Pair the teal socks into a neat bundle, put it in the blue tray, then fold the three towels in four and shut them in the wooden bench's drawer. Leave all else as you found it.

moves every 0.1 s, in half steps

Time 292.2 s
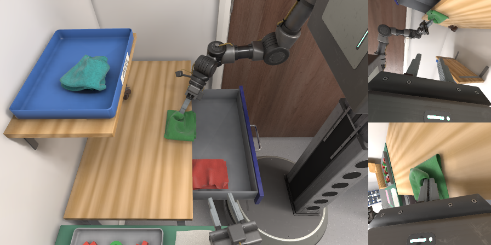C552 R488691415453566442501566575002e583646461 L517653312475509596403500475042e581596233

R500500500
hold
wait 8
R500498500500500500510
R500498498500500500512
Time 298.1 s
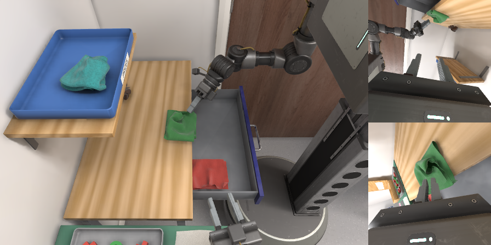C552 R496686412440563451525573564008e602649450 L517653312475509596403500475042e581596233

R497520474498508498500
R497520476498508500500
R498514482498508500500
R499510490498506498500
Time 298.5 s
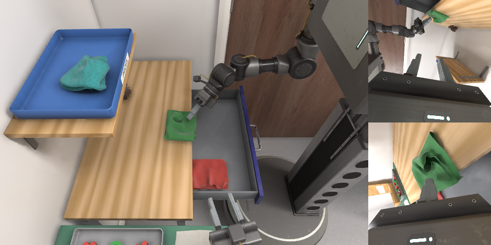C552 R496690407438563454529574561000e604649444 L517653312475509596403500475042e582596233

R496504496e496498486
R490502501
R485500506
R481500508
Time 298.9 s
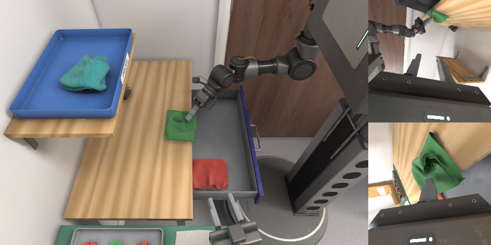C552 R494691407438563454530574561000e602649442 L517653312475509596403500475042e581596233

R477500511
R475500513
R473498513
R473498511
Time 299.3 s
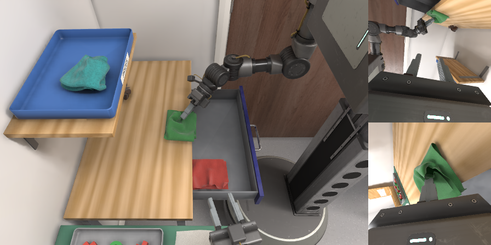C552 R489691409438563454530574561000e597649444 L517653312475509596403500475042e581596233

R473500513
R475500513
R485500508
hold
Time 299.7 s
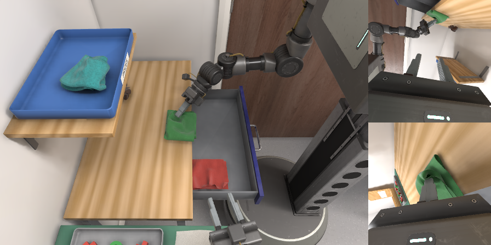C552 R484691411438563454530574561000e592649446 L517653312475509596403500475042e581596233

hold
hold
R496500500
R490500503
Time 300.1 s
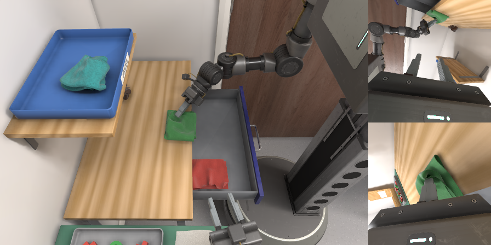C552 R484691412438563454530574561000e592649446 L517653312475509596403500475042e581596233

R481498508
R475496511e476498501
R471496513
R467496514
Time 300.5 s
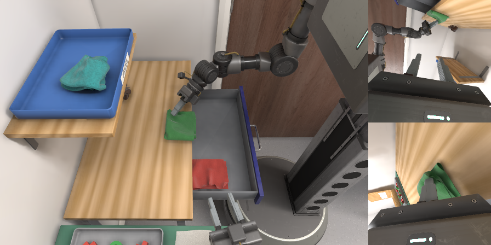C552 R479690414438563454530574560000e587648447 L517653312475509596403500475042e581596233

R468496516
R472496517
R480496518
R488494519500500500510
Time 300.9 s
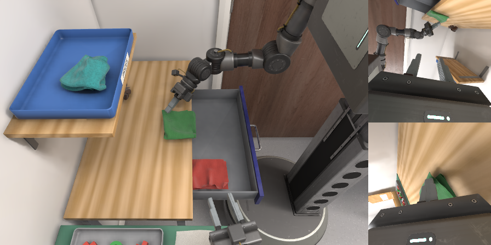C552 R473689416438563454530574561000e580647450 L516653312475509596403500475042e582596233

R496490519500500500506
R504484522500500502508
R511480525
R515476529500500500508e511502511
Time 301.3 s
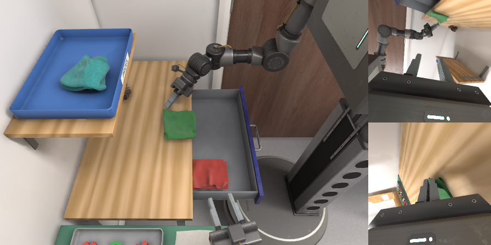C552 R473687421437563454529574561003e581647453 L517653312475509596403500475042e582596233

R517470528
R519468528
R519472526
R517476522500500500505
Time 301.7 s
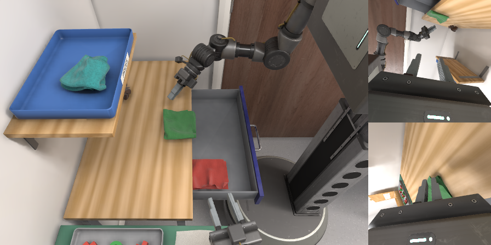C552 R477681427437563454530574561010e583647456 L517653312475509596403500475042e581596233

R512480515
R507486511
R505494506
R502498502
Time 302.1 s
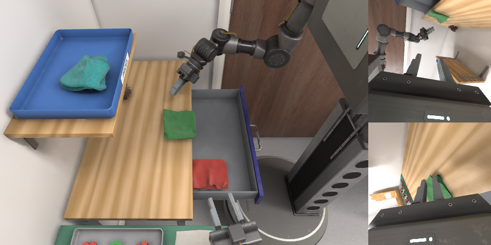C552 R479677430437563454530574561015e584647458 L517653312475509596403500475042e581596233

hold
hold
R494500499504502496497
R489500495507504491495
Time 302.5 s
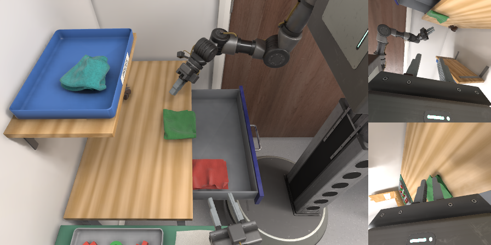C552 R479677430438564455531573561015e584647458 L517653312475509596403500475042e581596233

R481502490509504487500
R474504487508506485500
R468504483510506483500
R466506480512506483500e445486474
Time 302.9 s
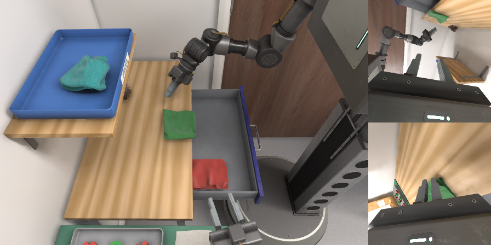C552 R473678427444574463542564565010e575645456 L517653312475509596403500475042e582596233

R463504478512506483500
R465506478512508483496
R467506477514508482500
R471508477512506483491
